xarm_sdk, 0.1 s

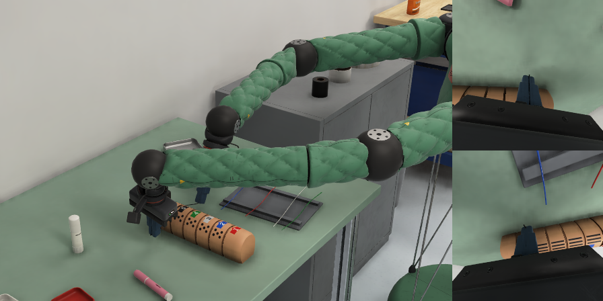R 942 347 48, 30 37 -88, -78 63 0, 0. L 1055 486 48, 4 -28 -96, 76 -62 21, 0. Camera 938 1772 923, -4 -89 -46, -100 5 -1
right.set_servo_cartesian([942.4, 346.5, 48.3, -179.8, 28.5, -129.0])
right.set_gripper_position(0)
left.set_servo_cartesian([1055.2, 485.9, 48.3, 167.7, 10.8, 48.4])
left.set_gripper_position(0)

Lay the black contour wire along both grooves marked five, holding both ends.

right.set_servo_cartesian([945.5, 351.1, 33.7, -179.8, 28.0, -129.0])
right.set_gripper_position(1)
left.set_servo_cartesian([1052.1, 482.6, 33.5, 167.7, 10.5, 48.5])
